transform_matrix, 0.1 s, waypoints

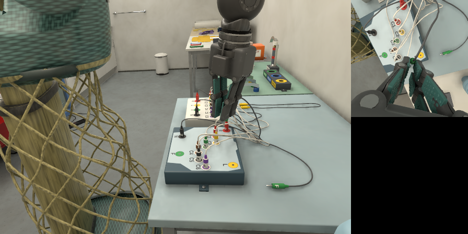R 462 -412 193, -10 6 -99, 61 -78 -11, 11. Base. Camera 290 -896 424, 10 90 -43, 99 -15 -7
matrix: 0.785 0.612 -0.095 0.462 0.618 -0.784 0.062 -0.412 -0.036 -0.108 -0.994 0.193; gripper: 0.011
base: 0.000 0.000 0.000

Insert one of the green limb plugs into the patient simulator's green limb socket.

matrix: 0.725 0.688 0.019 0.439 0.682 -0.722 0.112 -0.402 0.091 -0.069 -0.993 0.188; gripper: 0.001
